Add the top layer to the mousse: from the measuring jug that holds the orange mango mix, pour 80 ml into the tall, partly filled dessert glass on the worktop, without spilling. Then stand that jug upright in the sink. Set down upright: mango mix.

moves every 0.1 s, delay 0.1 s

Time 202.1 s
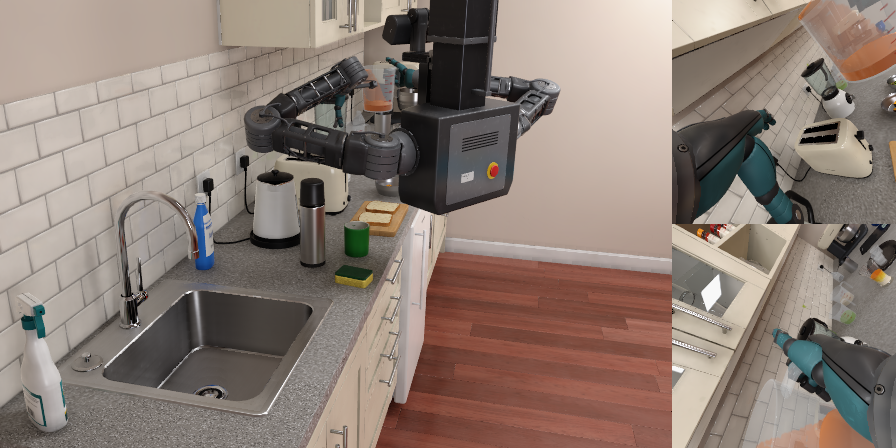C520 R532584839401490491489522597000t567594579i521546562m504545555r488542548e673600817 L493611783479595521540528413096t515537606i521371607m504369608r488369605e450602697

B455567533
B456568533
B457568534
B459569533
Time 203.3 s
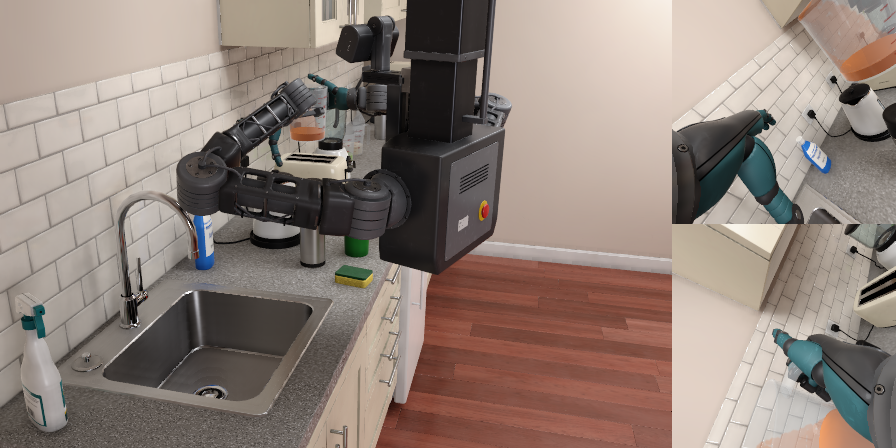C520 R472584729407490465464522590000t567594579i521546561m504545555r488542548e615600746 L450611665474595515562528427096t515537606i521371607m504369608r488369605e432602570

B480559526
B482556525
B484553524
B486551523
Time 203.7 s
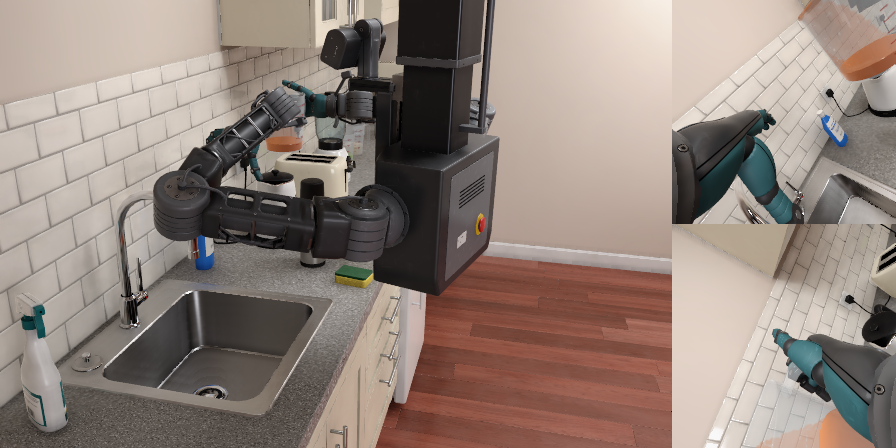C520 R457584699410490458457522588000t567594579i521546561m504545555r488542548e598600725 L439611633473595513567528431096t515537606i521371607m504369608r488369605e429602536

B487548521
B488544520
B491540518
B493537517
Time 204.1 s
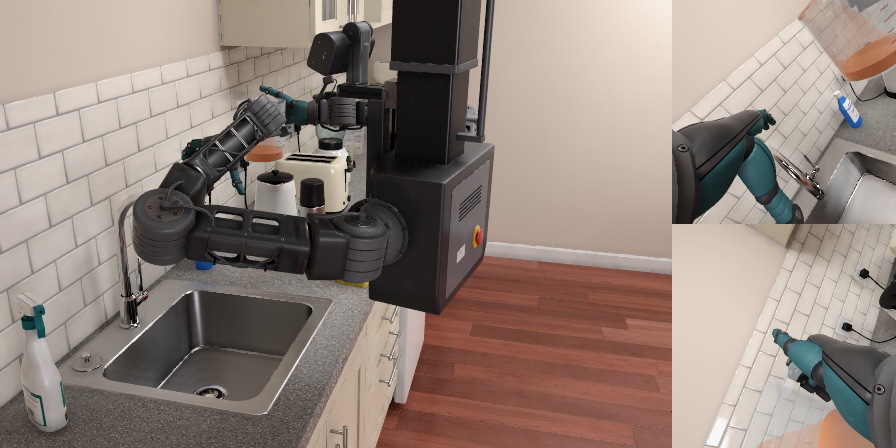C520 R446584674412490453452523585000t567594579i521546562m504545555r488542548e584600708 L432611607472595511571528436096t515537606i521371607m504369608r488369605e428602509

B493533515
B494530513
B495526511
B496522510
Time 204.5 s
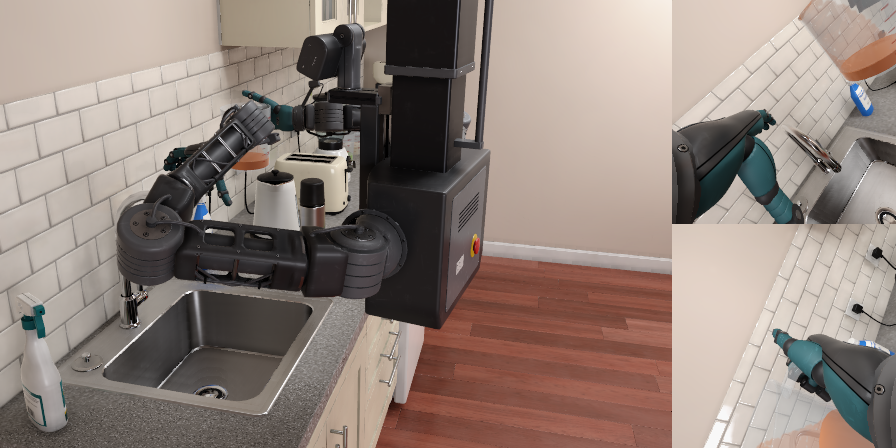C520 R438584657414490449449523583000t567594579i521546562m504545555r488542548e574600696 L427611589472595510574528439096t515537606i521371607m504369608r488369605e426602490

B497517508
B498513506
B499509504
B499505503
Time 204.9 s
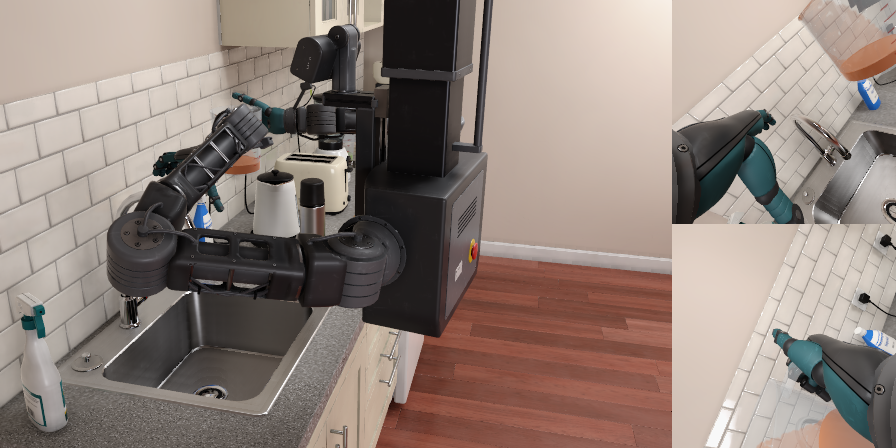C520 R434584648415490448447522582000t567594579i521546562m504545555r488542548e569600689 L424611580472595509575528440096t515537606i521371607m504369608r488369605e426602480

hold
hold
hold
hold
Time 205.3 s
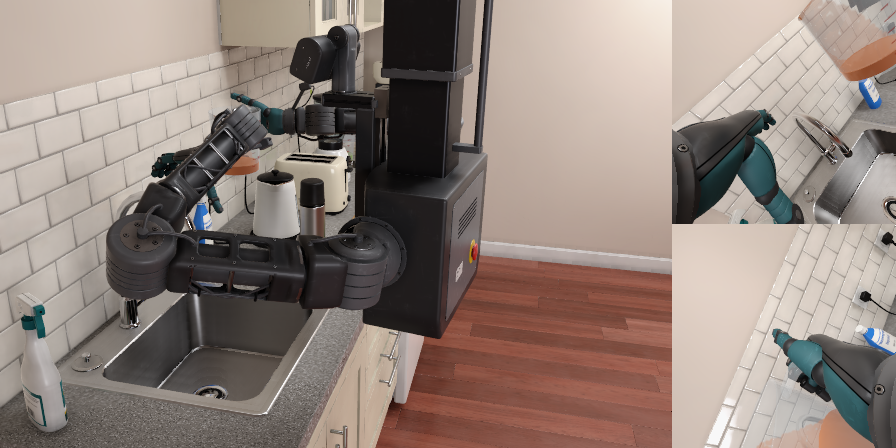C520 R434584647416490447447522581000t567594579i521546562m504545555r488542548e568600688 L424611579472595509575528440096t515537606i521371607m504369608r488369605e426602478

hold
hold
hold
R502504496500498500500
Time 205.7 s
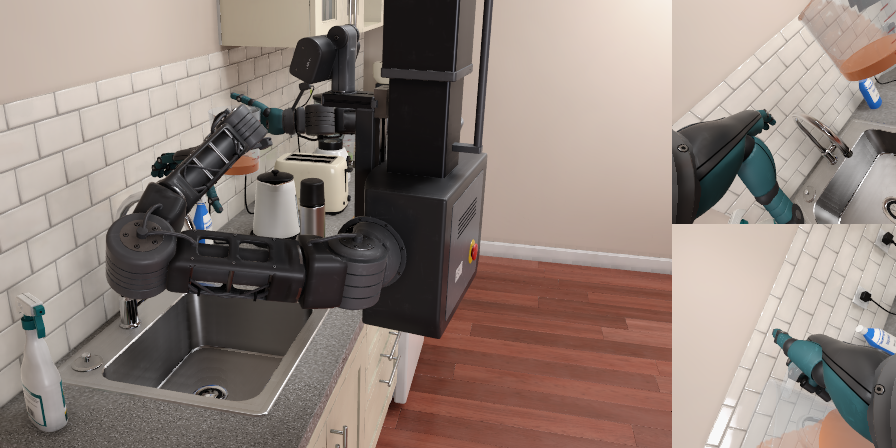C520 R434584647416490447446522581000t567594579i521546562m504545555r488542548e568600688 L424611579472595509575528440096t515537606i521371607m504369608r488369605e426602478

R504510492500495500500
R506515489499492500500
R508518487499491500500
R509522483499489500500
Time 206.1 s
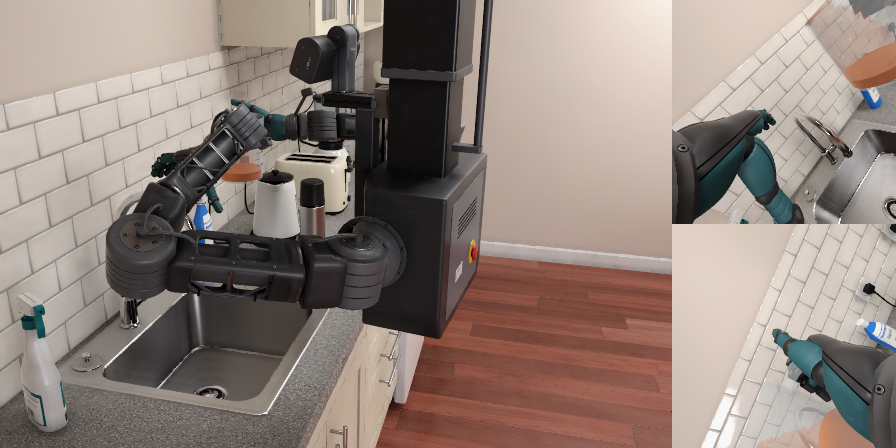C520 R436588643420490441440522577000t567594579i521546562m504545555r488542548e570602688 L424611579472595509575528440096t515537606i521371607m504369608r488369605e426602478

R510525481500488499500
R512529478500486499500
R513531475500484500500
R514535473499482500500
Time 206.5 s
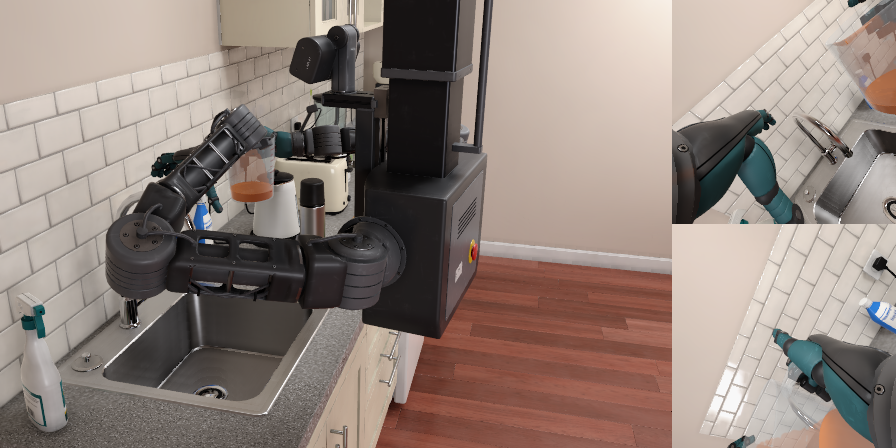C520 R441599635432490428428523565000t567594579i521546562m504545555r488542548e574608688 L424611579472595509575528440096t515537606i521371607m504369608r488369605e426602478

R514536472500482500500
R512530477500486500500
R508522482500489500500
R505518486500491499500
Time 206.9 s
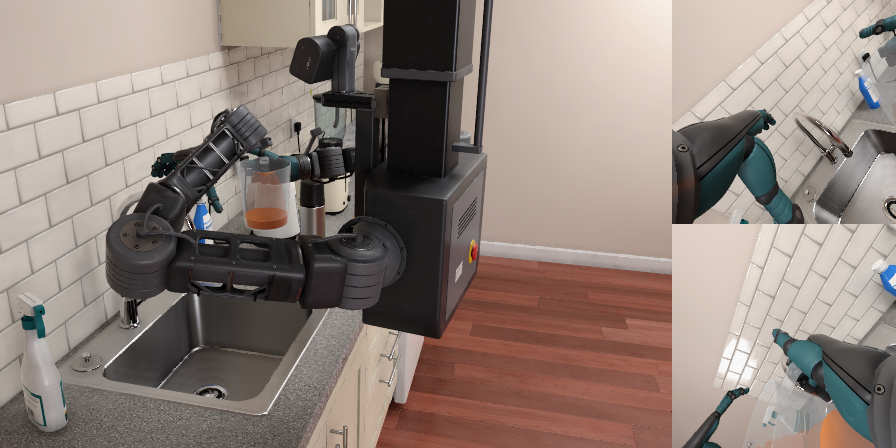C520 R447611624449489415415522548000t567594579i521546562m504545555r488542548e576613687 L424611579472595509575528440096t515537606i521371607m504369608r488369605e426602478

R505517487500492499500e496507501 Le499500500
R506519485500491500500e496509501 Le499500500
R508525481500489499500
R510530476500486500500
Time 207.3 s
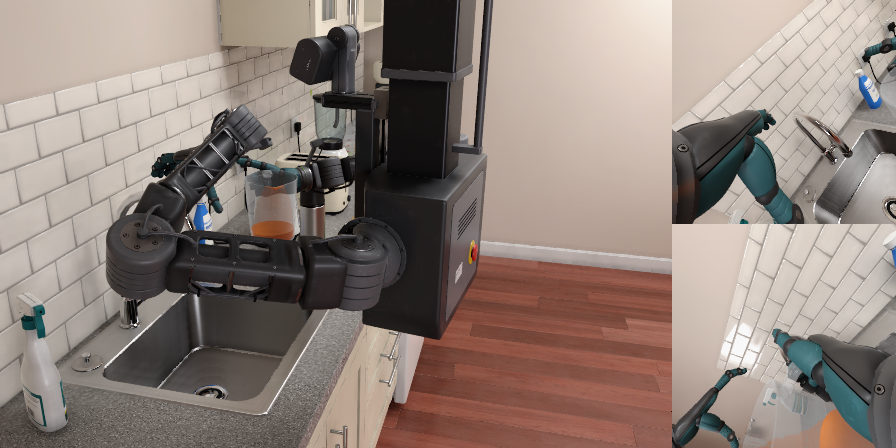C520 R450618619460490409410522538000t567594579i521546562m504545555r488542548e575615688 L424611579472595509575528440096t515537606i521371607m504369608r488369605e426602478

R513534473499483500500
R514536471499482500500
R515538468500481499500e477504505
R514539467500481500500e470500506
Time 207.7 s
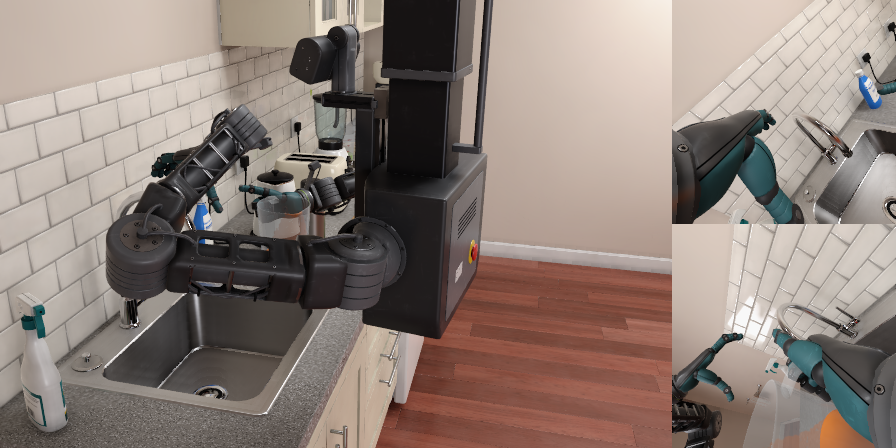C520 R457632607482489402404522515000t567594579i521546562m504545555r488542548e570618689 L424611579472595509575528440096t515537606i521371607m504369608r488369605e426602478

R514539468500481500500e462497504
R513539469500481500500e458497503
R502538472501484499500e452502500
R486537477501489499500e446508496
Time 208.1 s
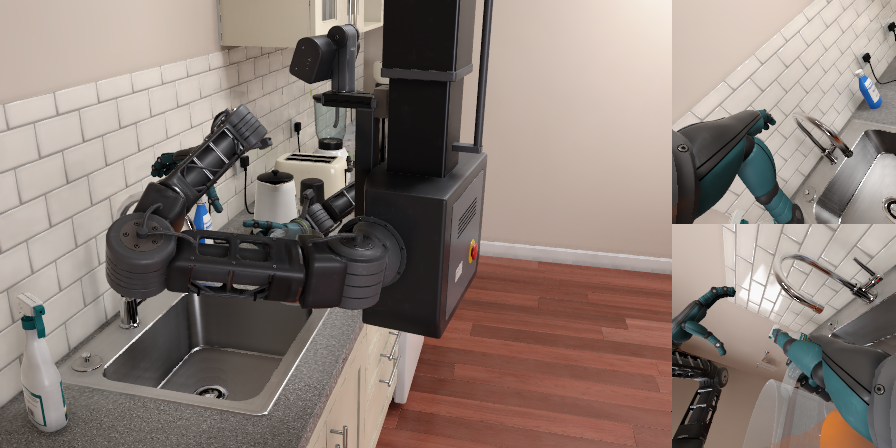C520 R463648594509488401403521489000t567594579i521546562m504545555r488542548e556618690 L424611579472595509575528440096t515537606i521371607m504369608r488369605e426601478

R469534485500494499500e443509492
R460531490e445510488
R456529493e452513486
R456528493501500500500
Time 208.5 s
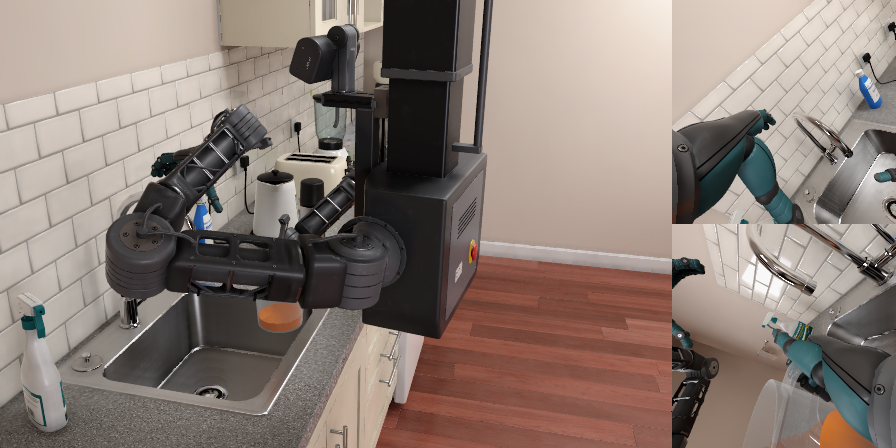C520 R451662588517488402404522481000t567594579i521546562m504545555r488542548e534622688 L424611579471595509575528440096t515537606i521371607m504369608r488369605e426601478

R455528494
R455528494
R456527494
R458526494
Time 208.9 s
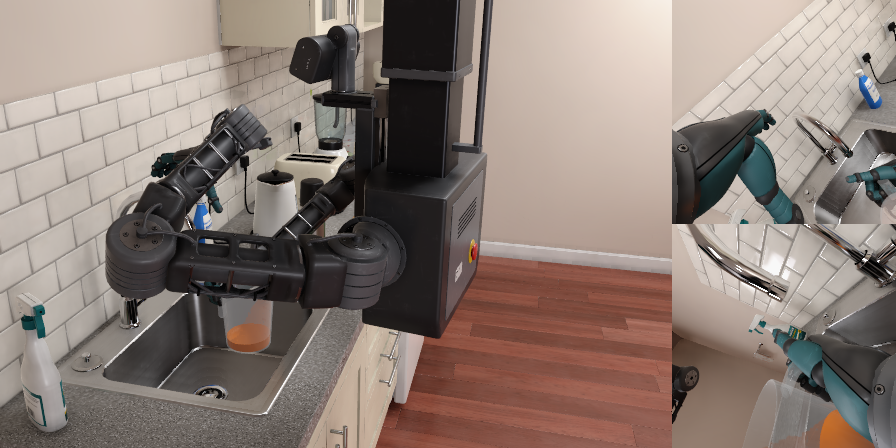C520 R433674585517488402404521480000t567594579i521546562m504545555r488542548e516629680 L424611579471595509575528440096t515537606i521371607m504369608r488369605e426601478

R461527494e467515472
R465528495e468514470
R475531496e476515473
R486535498
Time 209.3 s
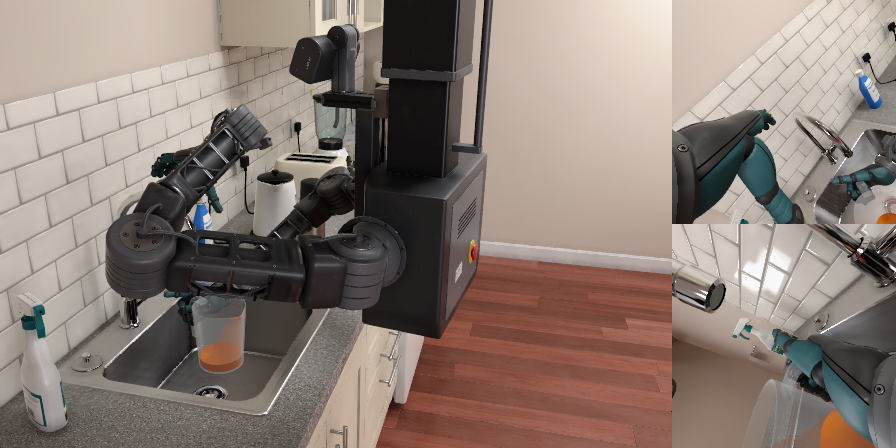C520 R418685583517488402404521481000t567594579i521546562m504545555r488542548e501636668 L424611579472595509575528440096t515537606i521371607m504369608r488369605e426602478

R495538500
R499536500
R499533500
R500531500
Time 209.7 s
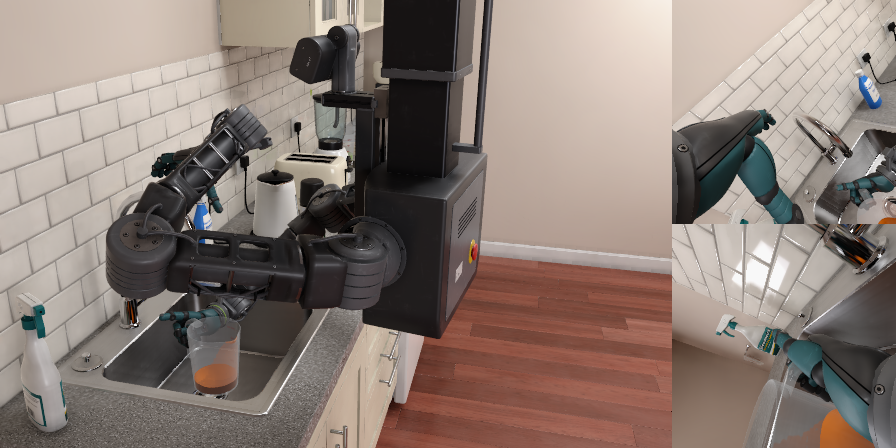C520 R415700582517488402404521481000t567594579i521546562m504545555r488542548e497645659 L424611579472595509575528440096t515537606i521371607m504369608r488369605e426602478

R500529500
R500526500
R500524500
R500522500
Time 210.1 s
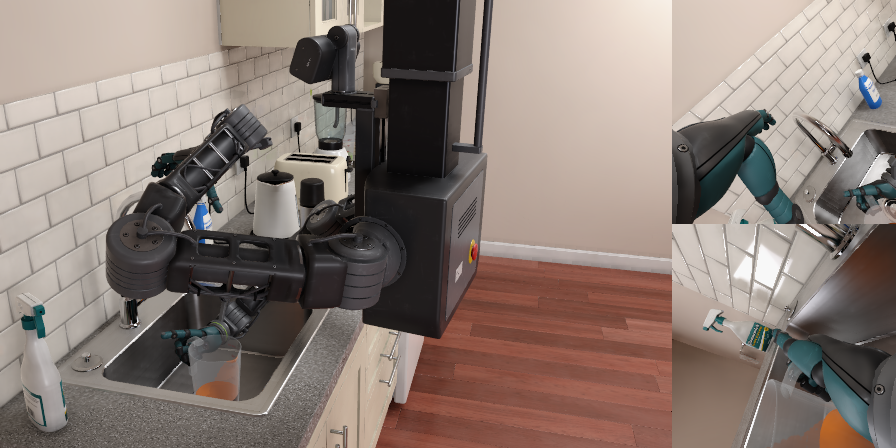C520 R415711582517488402404521481000t567594579i521546562m504545555r488542548e496653651 L424611579472595509575528440096t515537606i521371607m504369608r488369605e426602478

R500519500
R499516500
R499514500
R499512500501501499500
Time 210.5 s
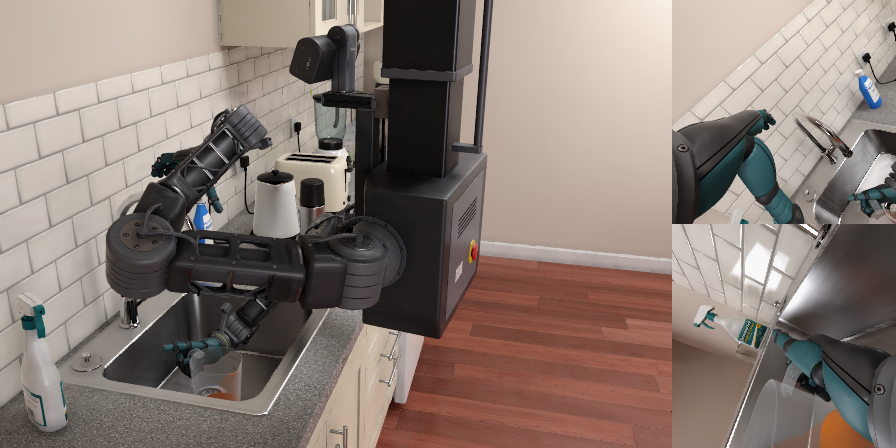C520 R415719582517488402404521481000t567594579i521546562m504545555r488542548e495659644 L424611579472595509575528440096t515537606i521371607m504369608r488369605e426602478

R500509500
R500507500
R500504500
R500502500
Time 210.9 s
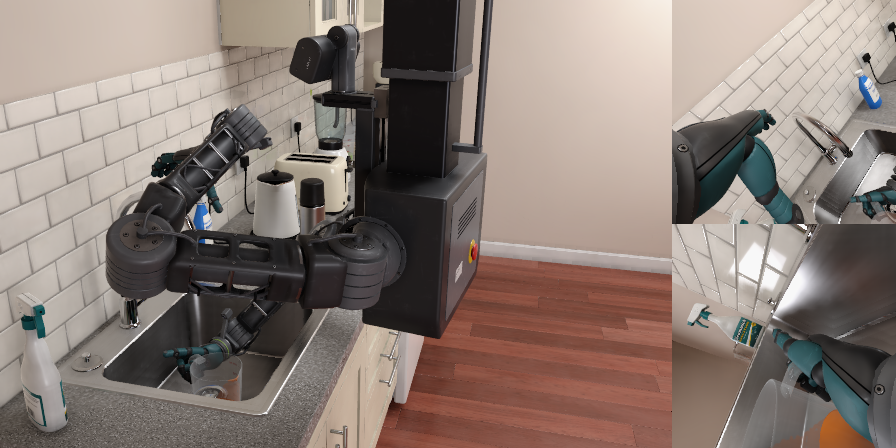C520 R415723582516489402404522482000t567594579i521546561m504545555r488542548e495662640 L424611579472595509575528440096t515537606i521371607m504369608r488369605e426602478

hold
hold
R500501499500500501500i501502496m501502496r500502497
Ri501500502m501500503r500499504
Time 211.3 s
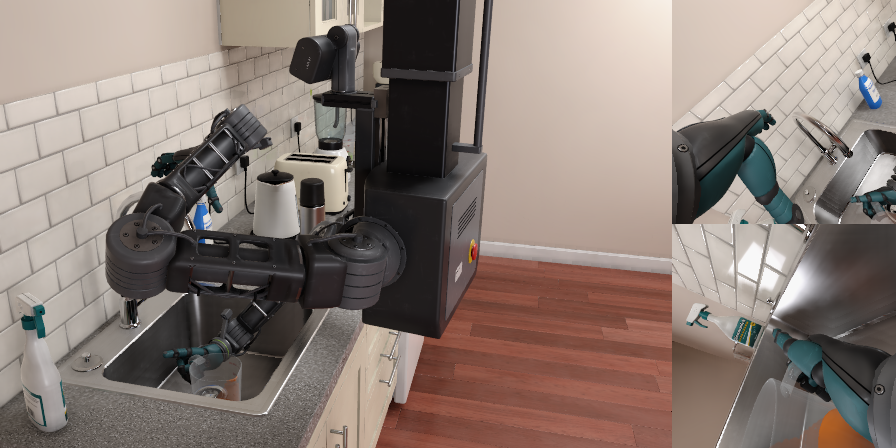C520 R415723583516489402404522482000t567594579i521546561m504545555r488542548e495663639 L424611579472595509575528440096t515537606i521371607m504369608r488369605e426602478

Ri501506523m501502527r501499526
Ri501525539m500525550r500518548
Ri500529534m499536546r499534548
R500500500i501523517r498533528
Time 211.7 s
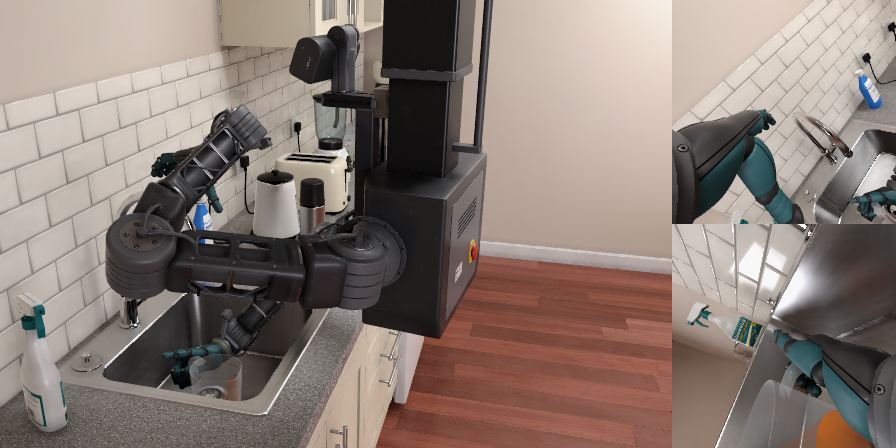C520 R415723582516489402404522482000t565595580i522559594m505555596r488548588e495663639 L424611579472595509575528440096t515537606i521371607m504369608r488369605e426602478

Ri501514506m500516508r499518509
Ri501508503m500509503r500510503
hold
Rm500504500
